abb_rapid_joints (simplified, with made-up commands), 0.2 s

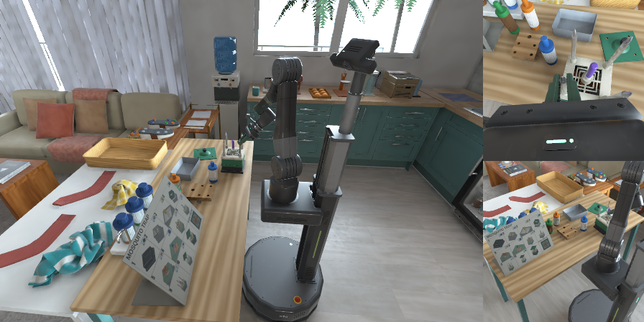R joints 67 20 107 56 61 65, 309 -272 216, 71 19 -68, 26 -97 0, 11. Torso joints 514. Base. Camera 203 939 876, 7 -84 -55, -100 -8 0
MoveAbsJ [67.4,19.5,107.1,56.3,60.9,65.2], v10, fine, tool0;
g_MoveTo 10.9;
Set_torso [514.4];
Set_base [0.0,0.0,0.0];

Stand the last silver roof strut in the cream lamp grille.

MoveAbsJ [67.3,20.9,107.0,56.3,60.6,64.3], v50, fine, tool0;
g_MoveTo 23.9;
